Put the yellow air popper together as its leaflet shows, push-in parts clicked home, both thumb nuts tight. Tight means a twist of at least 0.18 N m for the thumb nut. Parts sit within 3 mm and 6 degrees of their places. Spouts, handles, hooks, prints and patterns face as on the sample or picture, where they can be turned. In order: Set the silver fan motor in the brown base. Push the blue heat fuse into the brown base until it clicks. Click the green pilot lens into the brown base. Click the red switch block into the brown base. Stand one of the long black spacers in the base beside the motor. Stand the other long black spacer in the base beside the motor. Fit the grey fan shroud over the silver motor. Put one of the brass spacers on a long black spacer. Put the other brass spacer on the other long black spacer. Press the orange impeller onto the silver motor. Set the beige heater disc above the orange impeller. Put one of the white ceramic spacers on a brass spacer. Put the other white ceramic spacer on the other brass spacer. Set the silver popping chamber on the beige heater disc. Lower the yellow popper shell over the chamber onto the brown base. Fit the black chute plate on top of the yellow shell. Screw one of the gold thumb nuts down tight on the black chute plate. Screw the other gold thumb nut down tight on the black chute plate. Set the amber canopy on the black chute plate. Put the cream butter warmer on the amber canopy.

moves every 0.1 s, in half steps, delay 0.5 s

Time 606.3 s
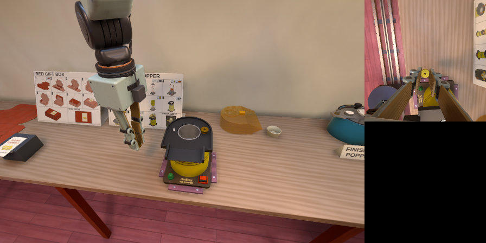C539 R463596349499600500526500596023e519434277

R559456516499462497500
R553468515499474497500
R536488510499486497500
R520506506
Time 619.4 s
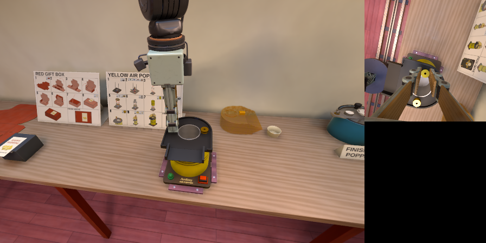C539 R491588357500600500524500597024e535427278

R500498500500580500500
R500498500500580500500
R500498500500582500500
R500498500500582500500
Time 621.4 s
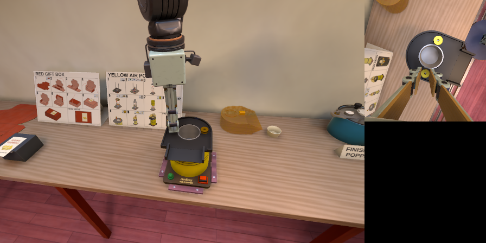C539 R491588357500600500493500400024e535427278

R500498500500546500500
R500498500500516500500
hold
hold
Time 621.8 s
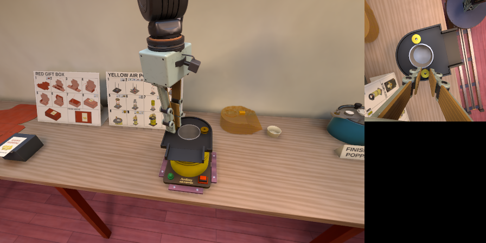C539 R491588357500600500432500427024e535427278

hold
hold
R500496500
hold
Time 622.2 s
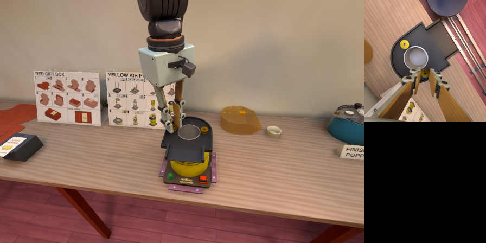C539 R491588357500600500422500437024e535427278

hold
R500496500500500500510
R500496500500500500509
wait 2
R500500500500482500500
R500500500500450500500
R500500500500426500500
R500502500500418500500
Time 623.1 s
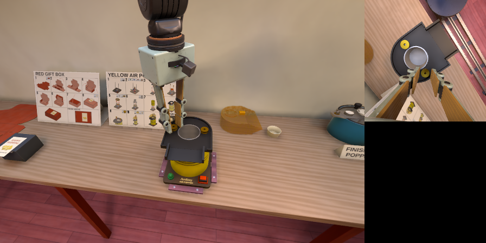C539 R491587357500600500422500437034e535427277

R500500500500420500500
R500500500500420500500
R500500500500418500500
R500500500498418499500
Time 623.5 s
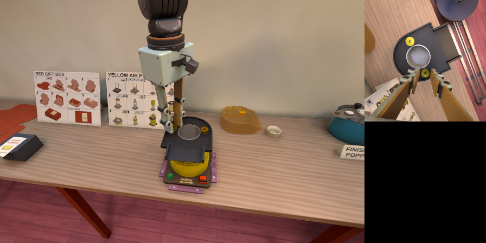C539 R491588357500600500453500412033e535427277

R500500500498420499500
R500500500500420500500
R500500500500420500500
R500500500500420500500
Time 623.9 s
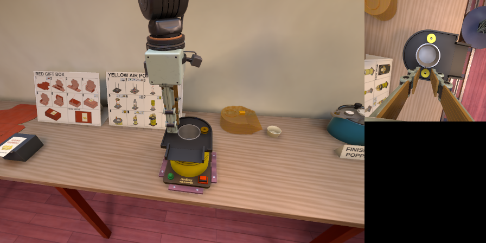C539 R491588357500600500504500400033e535427277

R500500500500418500500
R501500498500418500500
R500500500500418500500
R500500500500420500500
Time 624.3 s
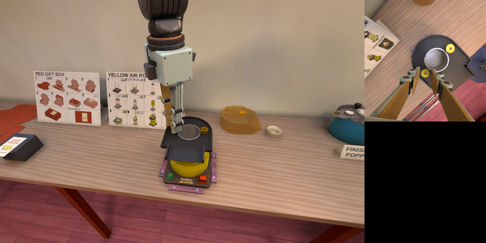C539 R491588357500600500566500425033e535427278

R500500500500420500500
R500500500500420500500
R499500502500420500500
R500500500500420500500
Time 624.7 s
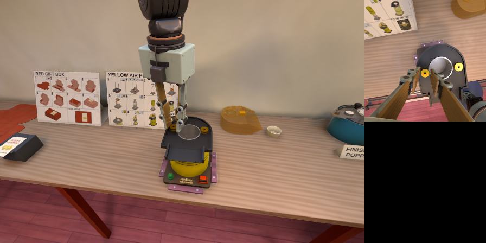C539 R491588357500600500595500470033e535427277

R500500500500418500500
R500500500500418500500
R500500500500420500500
R500500500500420500500
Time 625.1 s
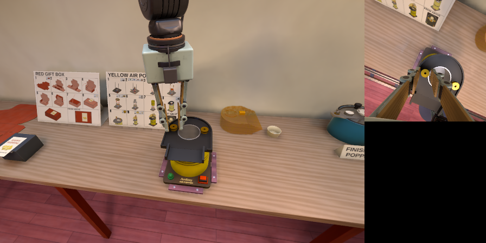C539 R491588357500600500596500529033e535427277

R500500500500418500500
R500500500500420500500
R500500500500420500500
R500500500500420500500
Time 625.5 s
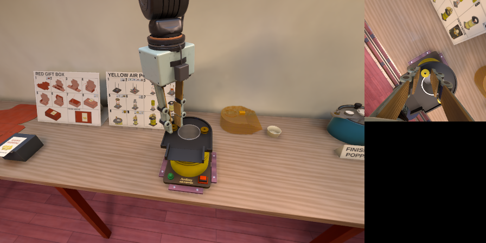C539 R491588357500600500562500578033e535427278

R500500500500418500500
R500500500500418500500
R500500500500420500500
R500500500500420500500
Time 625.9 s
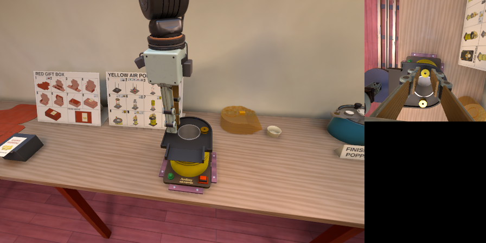C539 R491588357500600500498500600033e535427278

R500500500500418500500
R500500500500418500500
R500500500500420500500
R500500500500420500500
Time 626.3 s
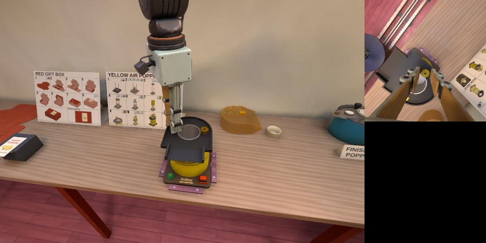C539 R491588357500600500442500581033e535427278

R500500500500420500500
R500500500500418500500
R500500500500420500500
R500500500500438500500
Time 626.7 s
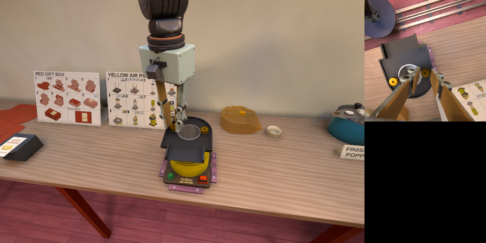C539 R491588357500600500408500540033e535427278

R500500500500470500500
hold
hold
R500500500500500500467
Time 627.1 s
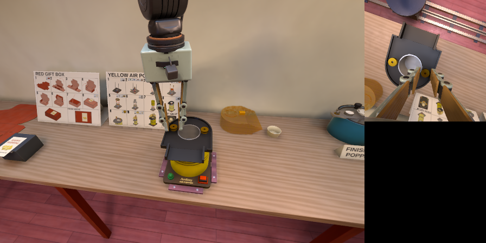C539 R491588357500600500403500475033e535427278

hold
hold
hold
hold
hold
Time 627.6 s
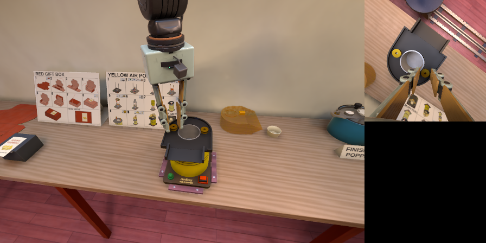C539 R491588357500600500405500467033e535427278

hold
hold
hold
hold
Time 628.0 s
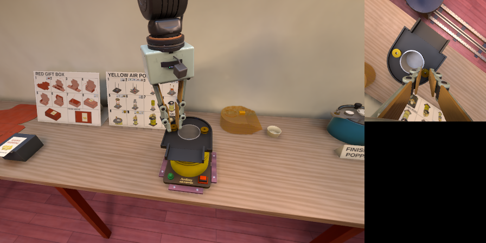C539 R491588357500600500406500467023e535427278

R500502500
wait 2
R500502500500534500500
R500502500500568500500
R500502500500582500500
R500502500500582500500
R500502500500582500500
R500502500500582500500
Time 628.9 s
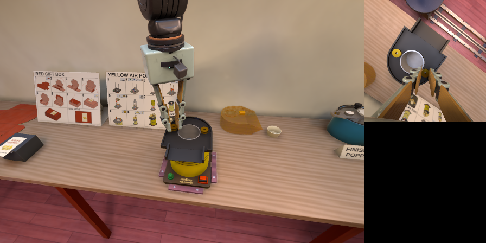C539 R491588357500600500403500476023e535427278

R500502500500582500500
R500502500500580500500
R500502500500580500500
R500502500500582500500
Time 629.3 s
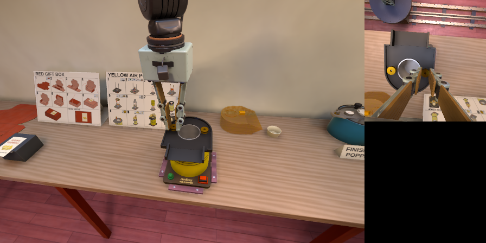C539 R491588357500600500407500536023e535427278

R500502500500582500500
R500502500500582500500
R500502500500582500500
R500502500500582500500
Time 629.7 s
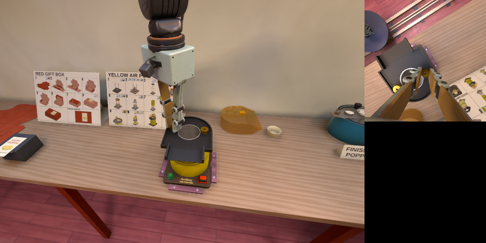C539 R491588357500600500444500583023e535427278

R500502500500580500500
R500502500500580500500
R500502500500582500500
R500502500501582498500
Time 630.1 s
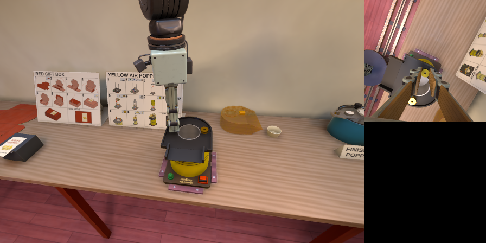C539 R491588357500600500502500600023e535427278

R500502500501580498500
R500502500500580500500
R500502500500582500500
R500502500500582500500
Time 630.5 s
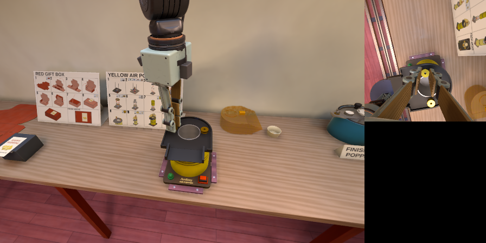C539 R491588357500600500565500576023e535427278

R500502500500580500500
R500502500500580500500
R500502500500582500500
R500502500500582500500
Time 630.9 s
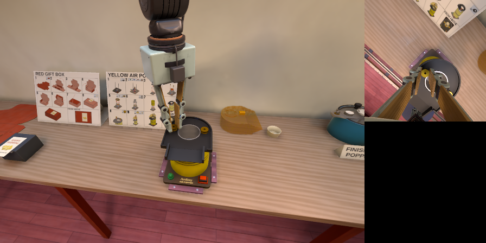C539 R491588357500600500597500526023e535427278

R500502500500580500500
R500502500500580500500
R500502500500582500500
R500502500500582500500
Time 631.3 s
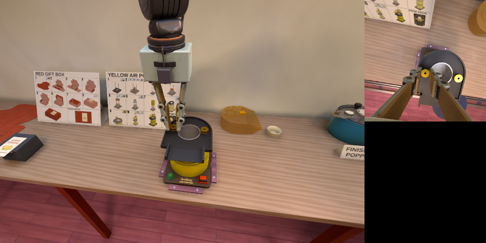C539 R491588357500600500594500466023e535427278

R500502500500580500500
R500502500500580500500
R500502500500582500500
R500502500500582500500
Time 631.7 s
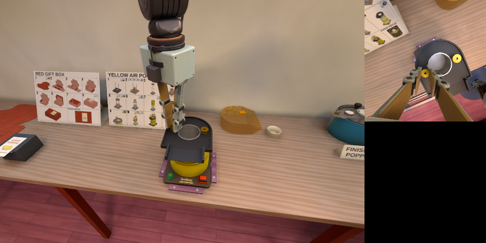C539 R491588357500600500557500418023e535427278

R500502500500580500500
R500502500500580500500
R500502500500582500500
R500502500500582500500
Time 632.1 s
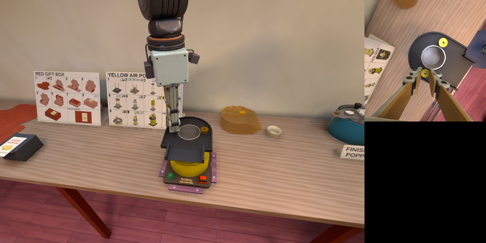C539 R491588357500600500500500400023e535427278

R500502500500576500500
R500502500500546500500
R500500500500516500500
hold
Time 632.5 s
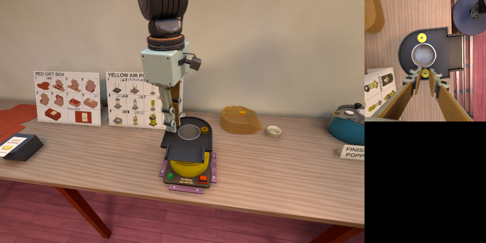C539 R491588357500600500450500414023e535427278

hold
R500500500500500500510
hold
hold
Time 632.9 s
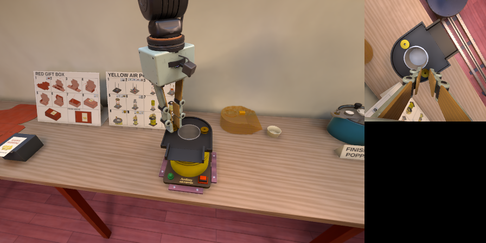C539 R491588357500600500422500437023e535427278

hold
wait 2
R500500500500482500500
R500500500500450500500
R500500500500426500500
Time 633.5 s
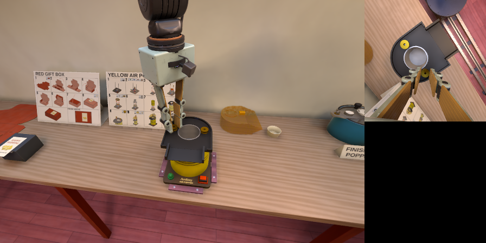C539 R491588357500600500422500437033e535427278

R500500500500418500500
R500500500500418500500
R500500500500418500500
R500500500500420500500
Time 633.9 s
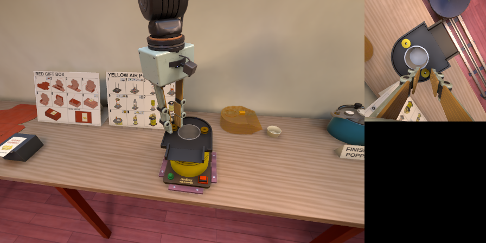C539 R491588357500600500434500425033e535427278

R500500500500420500500
R500500500500418500500
R500500500500418500500
R500500500500420500500
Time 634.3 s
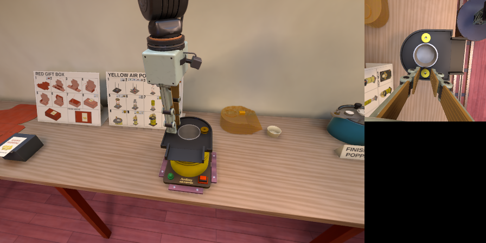C539 R491588357500600500489500401033e535427278

R500500500500420500500
R500500500500420500500
R500502500500418500500
R500502500500418500500
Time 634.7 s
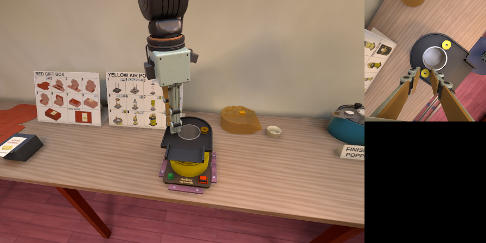C539 R491588357500600500554500416033e535427278

R500500500500420500500
R500498500500420500500
R500500500500420500500
R500500500500420500500
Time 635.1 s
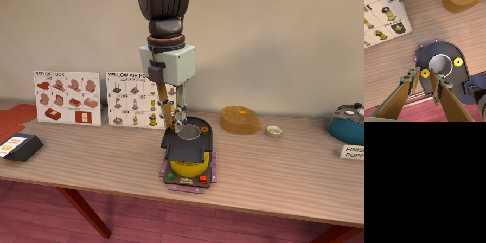C539 R491588357500600500593500462033e535427278

R500500500500420500500
R500500500500418500500
R500500500500418500500
R500500500501418498500
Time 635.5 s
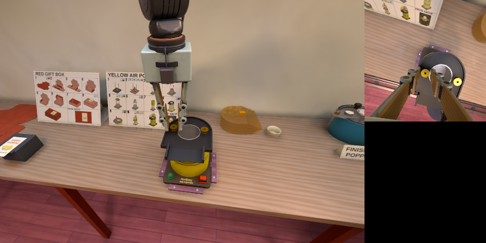C539 R491588357500600500598500521033e535427278

R500500500501420498500
R500500500500420500500
R500500500500420500500
R500500500500420500500
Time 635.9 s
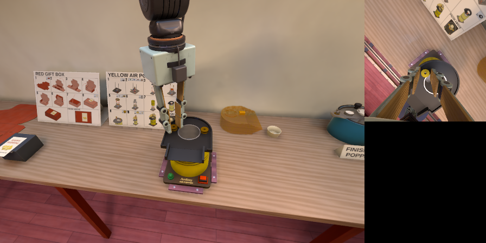C539 R491588357500600500573500568033e535427278

R500500500500420500500
R500500500500418500500
R500500500500418500500
R500500500500420500500
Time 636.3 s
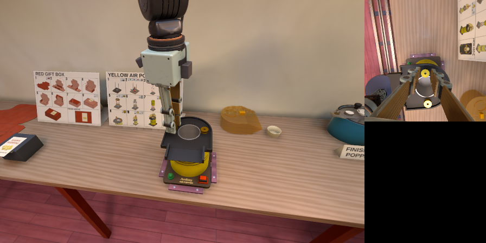C539 R491588356500600500513500599033e535427278

R500500500500420500500
R500500500500418500500
R500500500500418500500
R500500500500420500500
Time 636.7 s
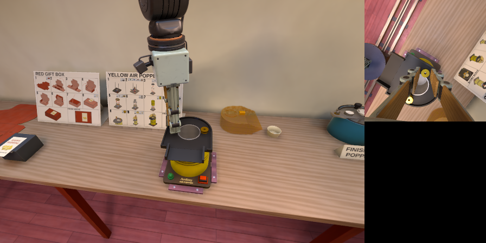C539 R491588357500600500461500592033e535427278

R500500500500420500500
R500500500500420500500
R500500500500418500500
R500500500500418500500
